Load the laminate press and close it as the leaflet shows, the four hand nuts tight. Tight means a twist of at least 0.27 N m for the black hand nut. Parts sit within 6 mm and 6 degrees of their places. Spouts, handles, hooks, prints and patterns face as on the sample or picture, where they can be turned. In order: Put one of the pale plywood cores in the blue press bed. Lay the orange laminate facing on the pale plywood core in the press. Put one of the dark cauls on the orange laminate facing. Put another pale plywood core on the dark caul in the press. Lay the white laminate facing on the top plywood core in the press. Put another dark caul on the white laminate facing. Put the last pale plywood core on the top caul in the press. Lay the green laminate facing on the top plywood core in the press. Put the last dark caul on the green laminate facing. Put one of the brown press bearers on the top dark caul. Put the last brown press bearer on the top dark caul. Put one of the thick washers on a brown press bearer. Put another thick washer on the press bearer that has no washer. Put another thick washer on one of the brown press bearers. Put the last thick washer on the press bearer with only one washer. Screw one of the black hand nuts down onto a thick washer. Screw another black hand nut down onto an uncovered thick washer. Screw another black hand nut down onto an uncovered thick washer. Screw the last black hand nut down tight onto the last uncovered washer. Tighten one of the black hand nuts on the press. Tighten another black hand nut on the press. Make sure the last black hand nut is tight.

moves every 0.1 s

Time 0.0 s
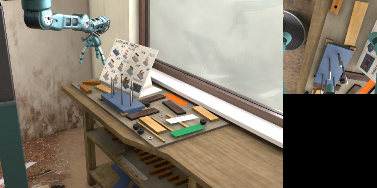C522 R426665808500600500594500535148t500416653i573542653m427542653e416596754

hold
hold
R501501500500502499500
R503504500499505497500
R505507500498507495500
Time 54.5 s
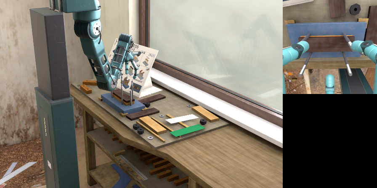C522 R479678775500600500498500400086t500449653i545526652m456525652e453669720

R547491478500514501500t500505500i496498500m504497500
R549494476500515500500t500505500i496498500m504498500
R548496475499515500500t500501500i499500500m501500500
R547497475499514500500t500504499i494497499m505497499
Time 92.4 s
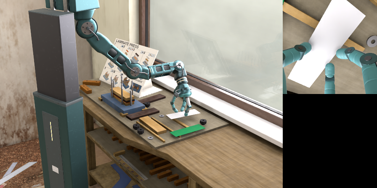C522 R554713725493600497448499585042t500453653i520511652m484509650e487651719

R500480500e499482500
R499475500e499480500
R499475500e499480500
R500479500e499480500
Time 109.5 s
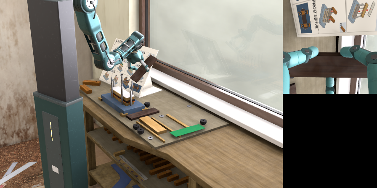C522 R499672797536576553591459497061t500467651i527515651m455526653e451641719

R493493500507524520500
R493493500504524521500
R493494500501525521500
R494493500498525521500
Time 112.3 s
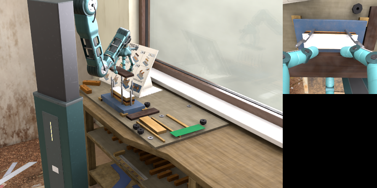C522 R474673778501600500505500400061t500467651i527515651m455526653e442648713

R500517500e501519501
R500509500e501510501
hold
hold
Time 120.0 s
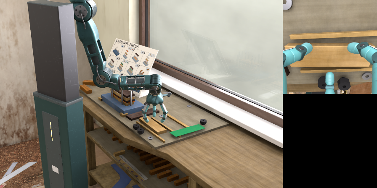C522 R516716704500600500499500400074t500455653i539523653m461522653e451654695

R501511500
R500508500
R500505500
R500504500
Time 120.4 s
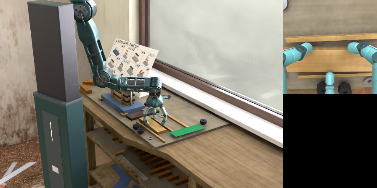C522 R516719704500600500499500400074t500455653i539523653m461522653e451654695

hold
R500501500
Rt500503500i497498500m502499500
Rt500502500
Rt500506499i493496499m507496499
Rt500510498i488493497m513492497
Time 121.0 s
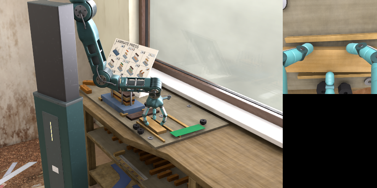C522 R516720704500600500499500400069t500457652i536521653m463522652e451654694

Rt500512497i485492496m516491496
Rt500510498i486492496m515492497
Rt500496501i501501500m501500500
R499501500t500494502i503502501m502499500
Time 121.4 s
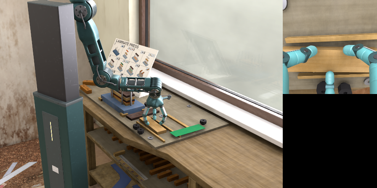C522 R517719704500600500499500400060t500465651i532518652m463521652e451654694

R498501499t500492502i505503501
R499502499t500497501
Rt500497500i503502500m499501501
R500503500t500494500i506503500m494504501
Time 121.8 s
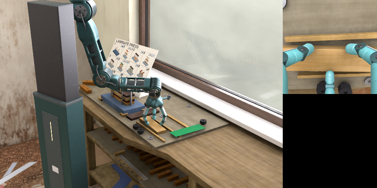C522 R516720704500600500499500400066t500458653i536521653m465520652e451654694

Rt500493499m492504501
Rm491505501
Rt500499500m491505501
R499503500m491505501
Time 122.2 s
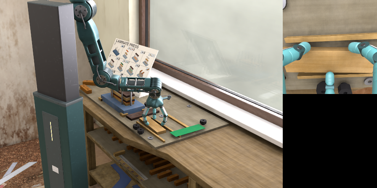C522 R516720704500600500499500400077t500451652i541524652m462522652e451654694

Rm491505501
R499504500
Rm493504502
R499505500
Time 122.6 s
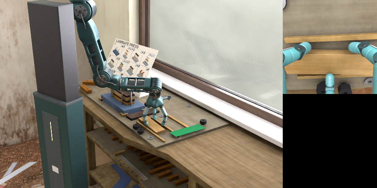C522 R516720704500600499499499400079t500452653i541524652m458524652e451653694

R499507500
R499508500
R499508500
R499509500m499501502
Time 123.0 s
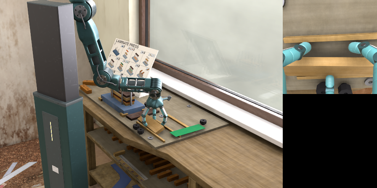C522 R516721704499600499499499400083t500452653i541524652m454527652e452653694

R500508500t500503500i498499500m498501501
R500506500t500508500i493496500m498501500
Rt500501500i490494500
Rt500499500i489494500
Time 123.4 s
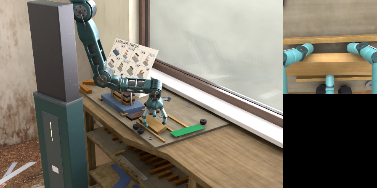C522 R516722704500600499499499400074t500457653i537521653m457525652e452653694

Ri489494500
Rt500497500i489494499
Rt500502500i498499499m502499500
Rt500506499i495497497m508495499
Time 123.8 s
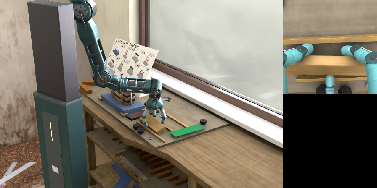C522 R516722704500600499499499400067t500457652i528516653m457525652e452653694

Rt500511498i491495496m513492498
Rt500511498i489493496m515491498
Rt500511498i489494497m515491498
Rt500509498i491495497m516491497
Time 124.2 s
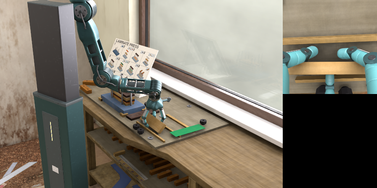C522 R516723704500600500499500400045t500468650i520511649m467519651e451654694

Rt500508499i492496498m512493498
Rt500506499i494497499
Rt500506499i495497499m506497499
Rt500505500i495497500m505497499
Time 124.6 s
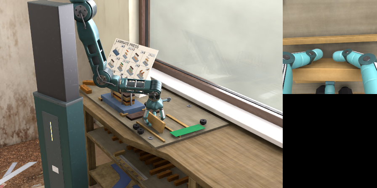C522 R516723704500600500499500400026t500477649i513507647m477513649e451654694

R500496500t500505500i494497499m506496499
R500492500
R500493500t500495501i504503501m499501500
Rt500481503i520511504m488507502
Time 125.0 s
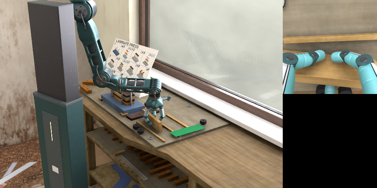C522 R516721704501600500499500400021t500480649i510506648m479512650e451654694

Rt500473503i529517504m481511502
Rt500478502i526515503
Rm489507501
hold
